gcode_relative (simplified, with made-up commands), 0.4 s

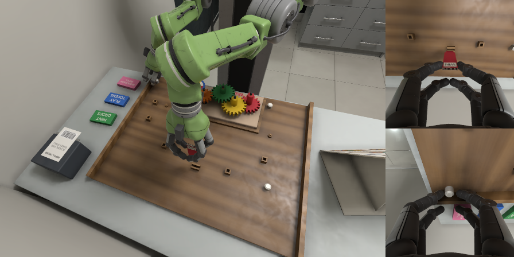R 323 -313 39, 0 -42 -91, 100 0 0, 23, tips 18 -18 146, 18 21 146, -18 19 147, -18 -20 146. L 649 -4 145, 18 0 -98, 0 100 0, 23, tips 19 20 146, 18 -19 146, -18 -8 142, -18 7 142. Base. Camera 838 122 596, -48 -26 -84, -35 93 -9

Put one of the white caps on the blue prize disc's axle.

T1 G91 G1 X-0.5 Y-0.5 Z-1.0 A0.0 B0.0 C0.0 S9.3
T1 M100 (thumb) 0.0 5.9 0.0
T1 M100 (index) 0.0 -4.4 0.0
T1 M100 (middle) 0.0 -5.5 0.0
T1 M100 (ring) 0.0 5.3 0.0
T2 G91 G1 X-100.3 Y-43.7 Z23.1 A0.0 B0.0 C0.0 S8.1
